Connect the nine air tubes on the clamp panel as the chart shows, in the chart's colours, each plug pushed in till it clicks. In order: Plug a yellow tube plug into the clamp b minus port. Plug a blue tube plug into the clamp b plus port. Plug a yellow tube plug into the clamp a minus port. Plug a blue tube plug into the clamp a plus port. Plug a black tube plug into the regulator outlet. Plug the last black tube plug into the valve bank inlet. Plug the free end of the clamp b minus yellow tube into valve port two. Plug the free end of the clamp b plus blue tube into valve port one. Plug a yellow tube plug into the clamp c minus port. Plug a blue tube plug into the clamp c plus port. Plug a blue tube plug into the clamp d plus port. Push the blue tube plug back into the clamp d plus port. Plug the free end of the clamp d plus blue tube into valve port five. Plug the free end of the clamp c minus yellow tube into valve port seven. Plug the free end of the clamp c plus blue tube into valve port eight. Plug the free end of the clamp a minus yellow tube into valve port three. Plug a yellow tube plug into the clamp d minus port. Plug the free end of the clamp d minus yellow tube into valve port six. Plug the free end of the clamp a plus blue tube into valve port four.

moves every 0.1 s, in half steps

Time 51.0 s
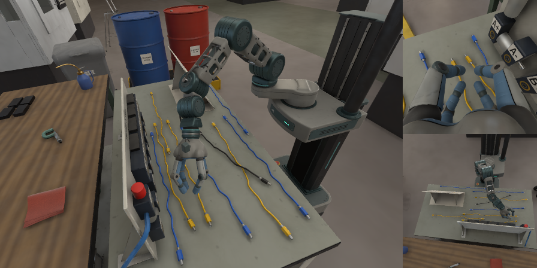C540 R484637345494575434435547559034t500473657i526500657m500527657r473500657e525545428

R504496519500514500500
R502498509500508500500
R501498506500506500500
R501498504
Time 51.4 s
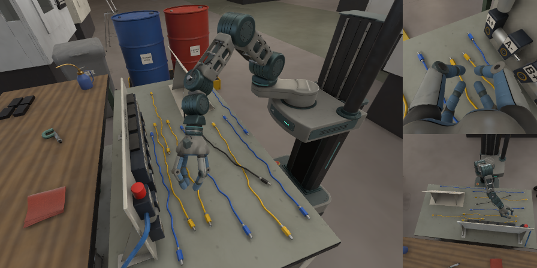C540 R485636347490574434438548563034t500473657i526500657m500527657r473500657e527542430

hold
R500500500
hold
hold
R497504487502490500500
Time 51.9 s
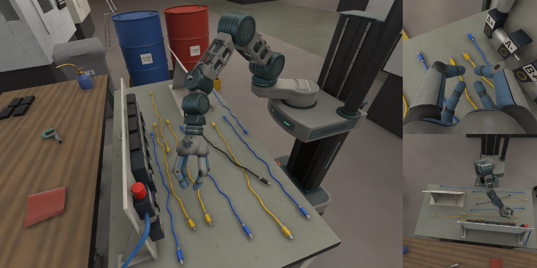C540 R485636347490574434438547562034t500473657i526500657m500527657r473500657e528542431

R496508472502478500500
R494514460502470500500
R493514456502468500500
R493514456502466498500
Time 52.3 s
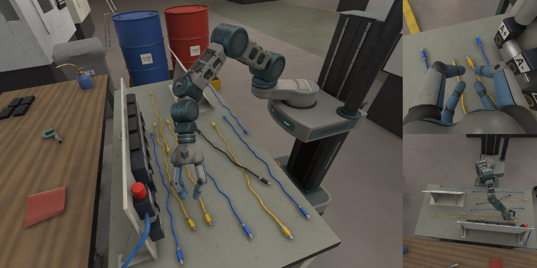C540 R484639339504576435426546549034t500473657i526500657m500527657r473500657e521549425

R493514456502466498500
R493514456502466500500
R495514456502466502500
R495516458502468500500
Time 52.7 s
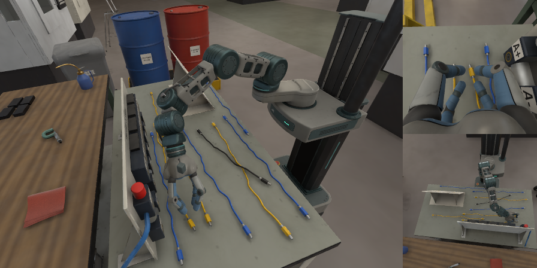C540 R483642330520577440416545529034t500473657i526500657m500527657r473500657e514562415

R496520460502470500500
R500532469502480500500
R504542480500490500500
R502536490
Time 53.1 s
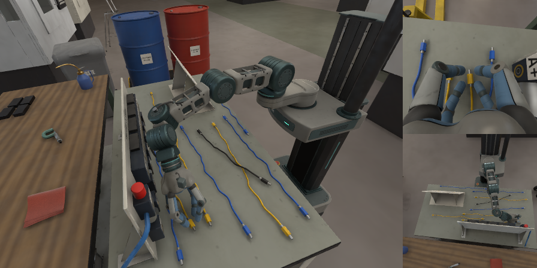C540 R484648325527578444413545519034t500473657i526500657m500527657r473500657e510579405

R499526496
R498514498
hold
hold
R500500500
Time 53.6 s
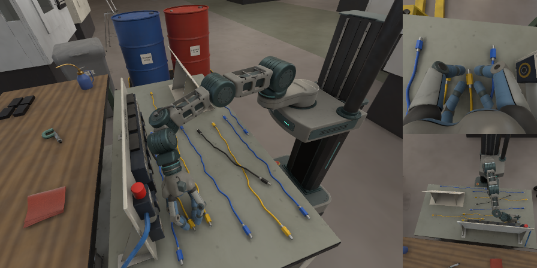C540 R483651324527578443413545519034t500473657i526500657m500527657r473500657e510582404

hold
hold
R500500500t500504500i496500500m500496500r504500500
R500502500
R500504500t500504500i496500500m500496500r504500500
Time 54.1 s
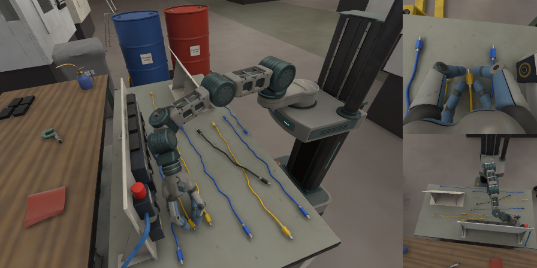C540 R483652324527578443413545519029t500476657i524500657m500524657r476500657e510582404

R500504500t500504500i496500500m500496500r504500500
Rt500504500i496500500m500496500r504500500
R500502500t500504500i496500500m500496500r504500500
Rt500504500i496500500m500495500r505500500
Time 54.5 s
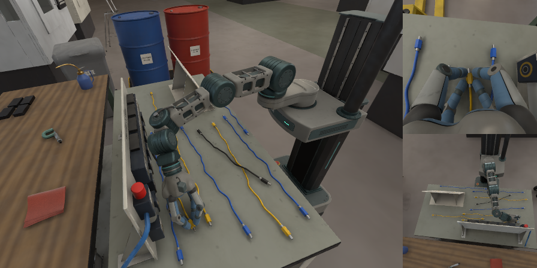C540 R483652324527578443413545519021t500481657i519500657m500521658r479500658e510583404

R500500500t500504500i496500500m500495500r505500500
Rt500504500i496500500m500494499r506500499
R500498498t500505500i496500500m500493499r507500499
Rt500505500i496500500m500492499r508500499
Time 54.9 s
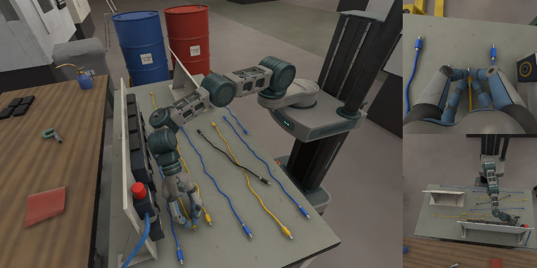C540 R483652324527578443413545519014t500486657i514500657m500520659r480500659e510583404

Rt500505500i496500500m500491498r509500498
Rt500505500i495500500m500490498r510500498
R500498500t500505500i495500500m500489497r511500497
R500494500i494500499m500488497r512500497
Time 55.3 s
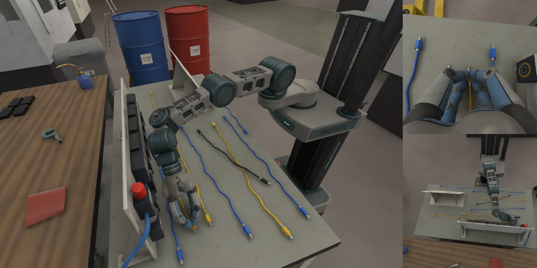C540 R483651324527578443413545519009t500490659i512500659m500519661r481500661e510583404

R500490500t500504499i494500499m500487497r513500497
R500482500t500506497i492500496m500486494r514500494
R500474500t500511494i486500492m500479489r521500489
R500468500t500514492i480500488m500474485r526500485
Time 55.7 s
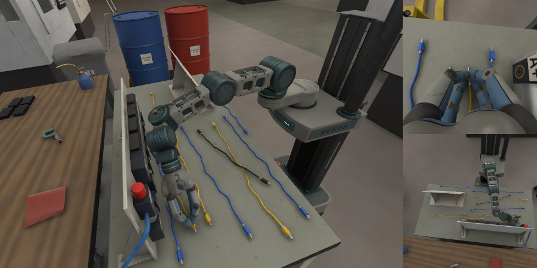C540 R483648324527578443413545519007t500491659i511500659m500517662r482500662e511580404

R502470502t500514492i479500488m500473485r528500485
R502480500r527500485
hold
R500500500
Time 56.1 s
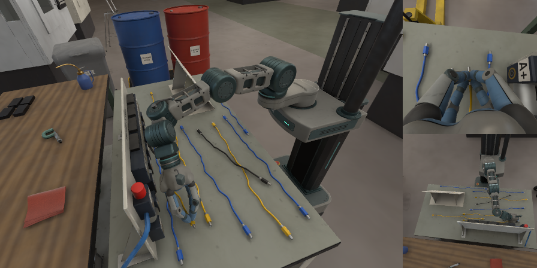C540 R483644324527578443413545519005t500492658i510500659m500517661r483500661e511578404

hold
hold
hold
R506488511500508500500t500520488i470500480m500464477r536500477
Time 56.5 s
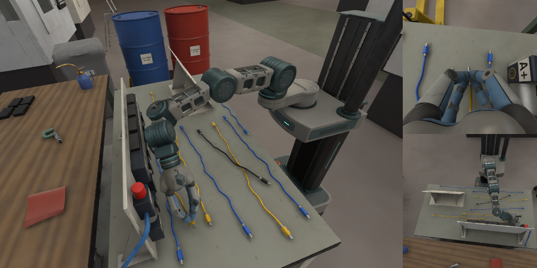C540 R483644324527578443413545519005t500492658i510500659m500517661r483500661e511578404

R512480529500518500500t500527481i461500469m500454465r546500465
R516472550502528502500i460500467m500454464r547500464
R521476557502534502500t500527481i460500468
R523480558502536500500m500458466r543500466
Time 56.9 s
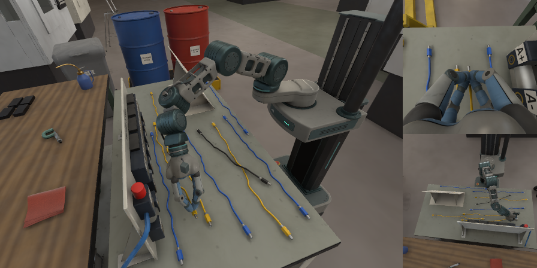C540 R486640332516578439417544535000t500494657i510500658m500513660r486500660e517556416

R518480561502538500500
R512482560502540500500
R509484555504538501500
R505484552504538499500
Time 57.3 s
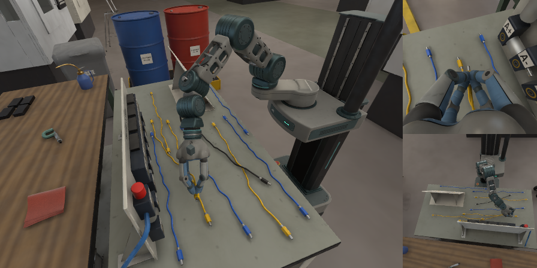C540 R488636344499578438430544557000t500494657i510500658m500513660r486500660e527541426

R500486549502538498500
R497486544502538500500
R491488543502538500500
R488488538502538498500
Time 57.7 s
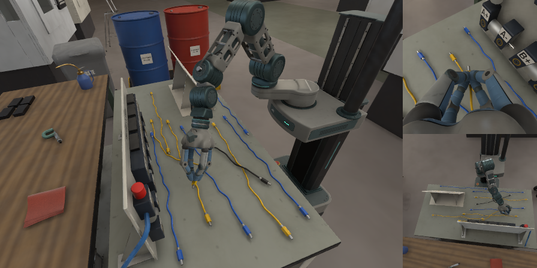C540 R487633354482579441449544574000t500494657i510500658m500513660r486500660e535533431

R484490537502540498500
R480492535502540500500
R477494534502538500500
R471494531502538500500
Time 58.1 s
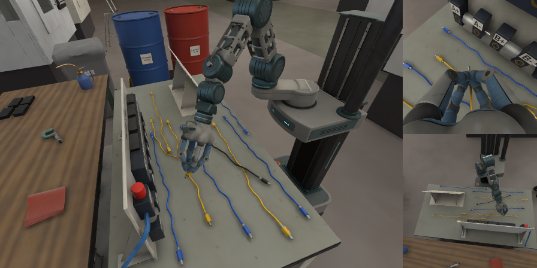C540 R483631362467580449472543586000t500494657i510500658m500513660r486500660e540529433

R466494528502540500500
R464498525502540498500
R460498524502538498500m500457466
R454498523502538500500
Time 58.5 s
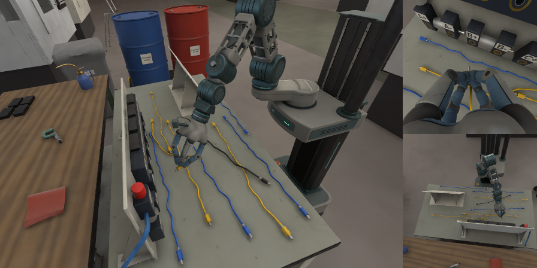C540 R475630368455580461498543590000t500494657i510500658m500513660r486500660e542528430

R451500518502538500500
R448502516502540500500
R444502513502538500500
R455506509500530500500
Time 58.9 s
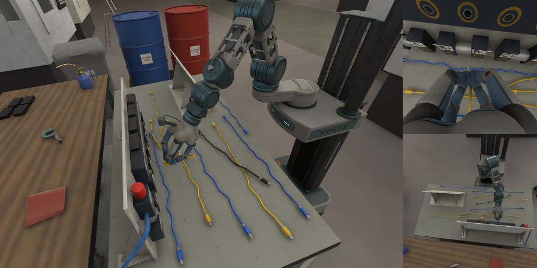C540 R463630372446581476523542588000t500494657i510500658m500513660r486500660e539531423

R472516506500518500500
R487518503502510500500
R491512502
R496506499500502500500r544500465
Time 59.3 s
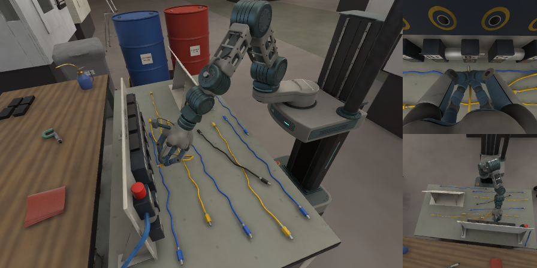C540 R459634373445581482532541585000t500494657i510500658m500513660r486500660e537533420

R498502502
hold
R500502500
hold
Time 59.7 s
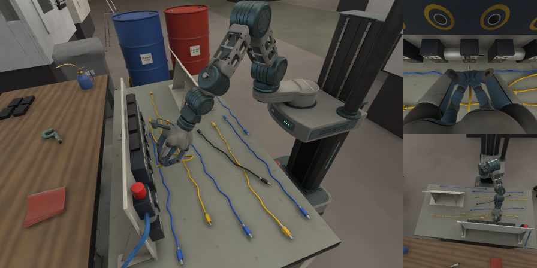C540 R459634373445581482532541585000t500494657i510500658m500513660r486500660e536534419

R500500500
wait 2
R500500500500502500500
R494498499500506500500
R488498498500510500500
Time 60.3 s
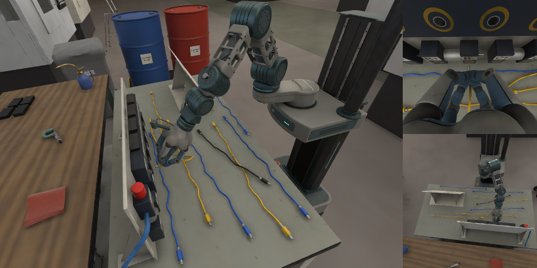C540 R458634373444581483534541584000t500494657i510500658m500513660r485500660e536534419

R484498497500510500500
R484500497500508500500
R481498494
R481500494
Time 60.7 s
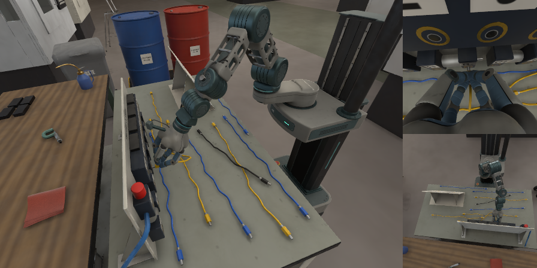C540 R455634372444582486539541583001t500494657i510500658m500513660r485500660e535535416

R484498497
hold
hold
hold
R488498498
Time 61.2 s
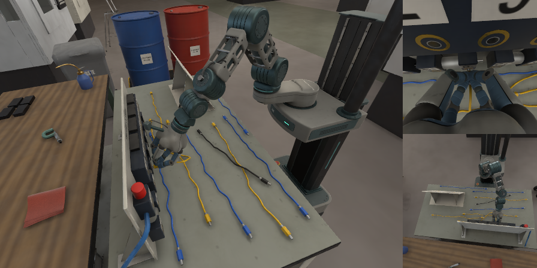C540 R454634372444582486539541583001t500494657i510500658m500513660r485500660e534536416

R481498494
R477496493500500500500
R475496493500500500500
R480496496499500504500
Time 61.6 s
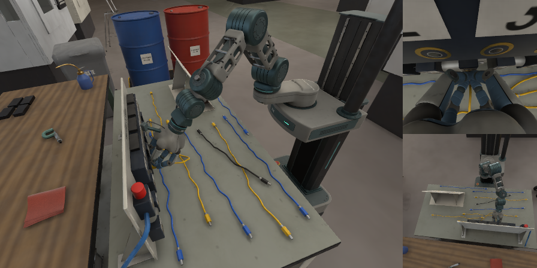C540 R452634371446583487539539583001t500494657i510500658m500514660r485500660e533537415

R482496496496500511500
R484498497494500521500
R486500497492502527500
R488500498492502529500
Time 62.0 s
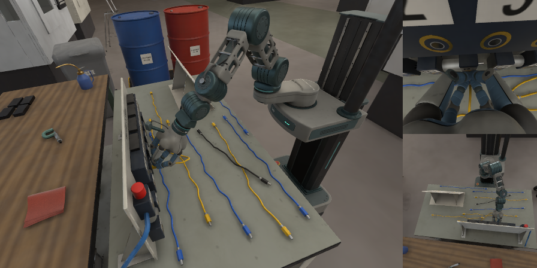C540 R453634371439578485536544582001t500494657i510500658m500514660r485500660e534537414

R490500498492500529500
R492498500
R494496501496500511500
R494496501
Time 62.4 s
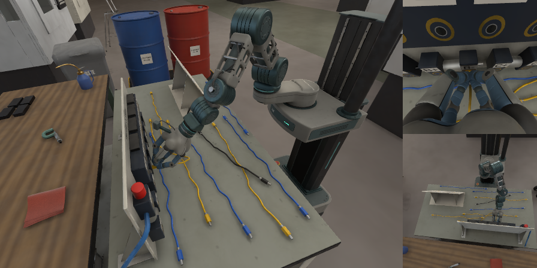C540 R453634371430570483530551581001t500494657i510500658m500514660r485500660e536537413

hold
hold
hold
hold
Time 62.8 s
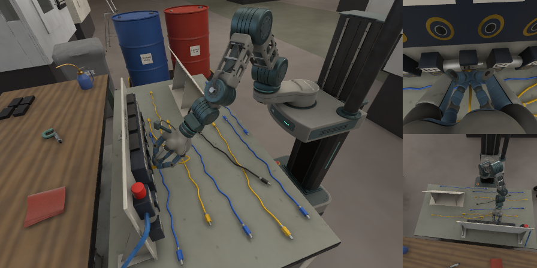C540 R454634371430569482530551581001t500494657i510500658m500514660r485500660e536537413

hold
hold
R494496501t500525482i462500469m500458467r543500467
R496496501t500512490i476500482m500472480r529500480
